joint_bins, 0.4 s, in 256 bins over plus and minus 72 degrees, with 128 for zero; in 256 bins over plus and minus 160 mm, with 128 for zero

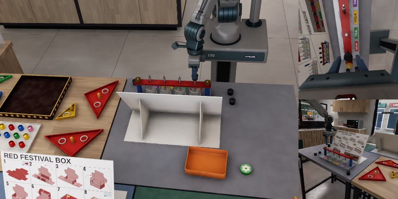R joints -7 18 -29 119 12 45 61, 455 -124 165, 0 0 -100, -100 -1 0, 46. Torso joints 527. Base. Camera 1676 5 1202, -69 -21 -69, -19 98 -10

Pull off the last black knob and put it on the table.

129 131 129 130 130 124 126 108 128 128 128 128
